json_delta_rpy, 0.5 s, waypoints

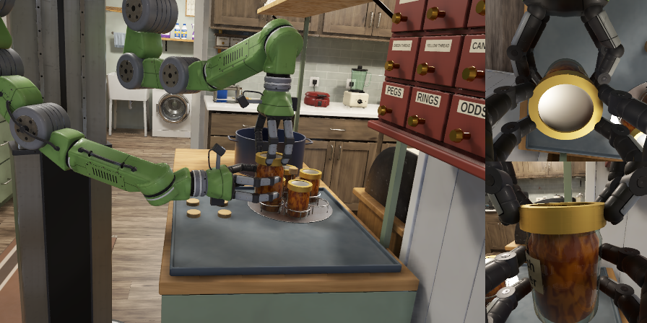R 504 345 189, 31 95 0, 95 -31 0, 65, tips 18 -42 146, 18 39 147, -18 40 147, -18 -43 146. L 503 349 253, 1 0 -100, -94 33 -1, 57, tips 18 36 146, 18 -37 146, -18 -36 146, -18 36 146. Base. Camera 1211 -228 485, -79 55 -27, 56 83 7

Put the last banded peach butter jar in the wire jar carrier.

{"right": {"position": {"x": -0.3, "y": -0.5, "z": -0.6}, "rotation": {"roll": -0.1, "pitch": 0.0, "yaw": 0.1}, "grip": 0.36, "thumb": {"thumb_x": 0.0, "thumb_y": 30.0, "thumb_z": -7.0}, "index": {"index_x": 0.0, "index_y": -40.0, "index_z": -13.0}, "middle": {"middle_x": 0.0, "middle_y": -41.1, "middle_z": -13.1}, "ring": {"ring_x": 0.0, "ring_y": 41.9, "ring_z": -11.9}}, "left": {"position": {"x": -0.6, "y": 0.4, "z": 0.7}, "rotation": {"roll": 0.2, "pitch": 0.6, "yaw": -62.2}, "grip": 0.33, "thumb": {"thumb_x": -1.1, "thumb_y": -26.1, "thumb_z": -7.9}, "index": {"index_x": 4.0, "index_y": 38.0, "index_z": -12.0}, "middle": {"middle_x": 4.0, "middle_y": 37.0, "middle_z": -12.1}, "ring": {"ring_x": 4.0, "ring_y": -37.0, "ring_z": -12.0}}, "base": {"forward": 0.1, "left": -0.1, "turn_left": 0.0}}
